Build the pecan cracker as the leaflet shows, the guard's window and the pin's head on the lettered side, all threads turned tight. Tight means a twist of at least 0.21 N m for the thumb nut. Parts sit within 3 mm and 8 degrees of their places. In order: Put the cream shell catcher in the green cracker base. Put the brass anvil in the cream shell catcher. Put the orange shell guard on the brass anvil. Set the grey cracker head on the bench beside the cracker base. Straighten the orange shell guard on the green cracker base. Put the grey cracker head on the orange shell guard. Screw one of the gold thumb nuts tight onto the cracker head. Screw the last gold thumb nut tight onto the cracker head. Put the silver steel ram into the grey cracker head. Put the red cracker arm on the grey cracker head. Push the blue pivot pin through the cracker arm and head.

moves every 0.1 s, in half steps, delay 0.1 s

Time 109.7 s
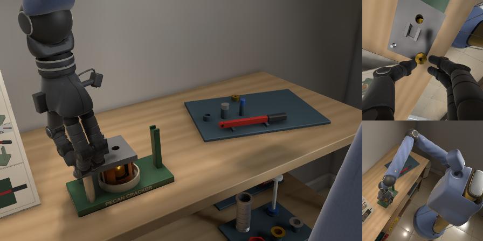C527 R448585386499600499576500435028t500473677i515523678m485523677e540470442

R511498508
R513500516t500504499
R518500520t500505499
R522498518t500506499
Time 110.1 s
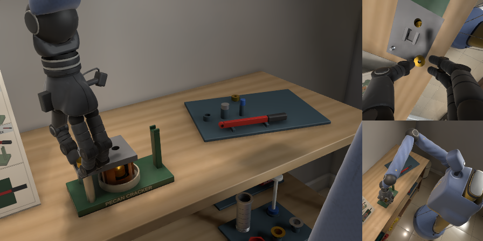C527 R450585389499600499576500435031t500470677i515524678m485523677e542470444

R526498511t500508498
R518498515t500509498
R498500530t500510498
R485500528t500508498
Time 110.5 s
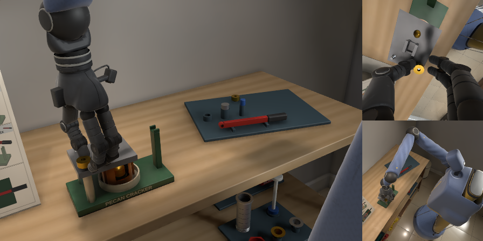C527 R452585394499600499576500435025t500476676i515524678m485524677e545470447

R485498504t500501500
R483498486t500497501m500498500
R474500482t500496501m500496500
R473500479m500495499
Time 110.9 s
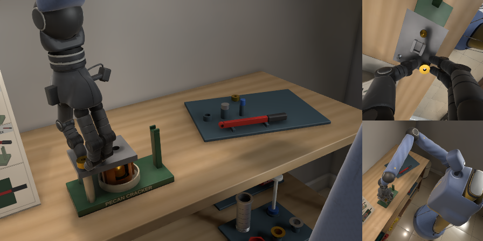C527 R448585393500600499576500435027t500476676i515524678m485529679e542471445

R479498471t500498500m500493498
R481498467m500493498
R477498474m500499500
R492498480i500494499
